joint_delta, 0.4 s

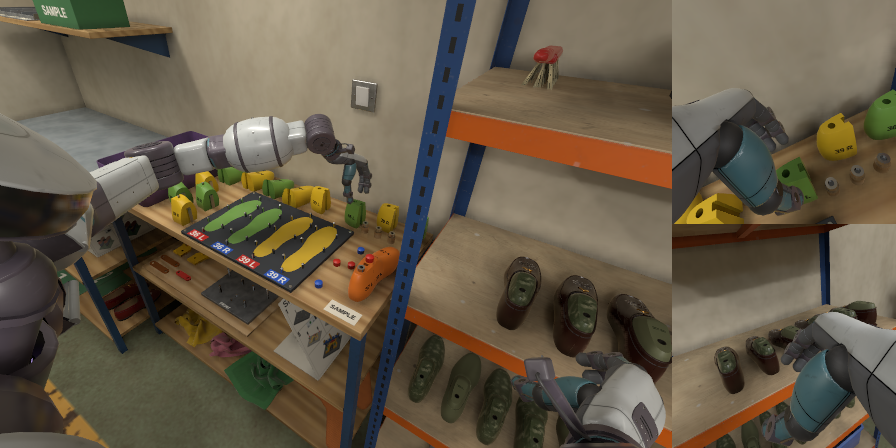R joints 71 79 -35 131 -132 49 -86, 689 -281 1082, 39 58 -72, 90 -38 19, 79, tips 21 8 153, 30 108 155, 6 108 154. L joints 99 61 -61 90 58 -67 54, 873 437 970, 8 -19 -98, -93 -37 0, 64, tips 21 -16 153, 30 -100 155, 6 -101 154. Torso joints 391. Base. Camera 268 -335 1514, 47 68 -57, 84 -54 4

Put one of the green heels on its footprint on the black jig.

R500500500500500500500501t500500500i500500500m500500500 L460498497495477538512499t500499500i500501500m500501500 B500500500
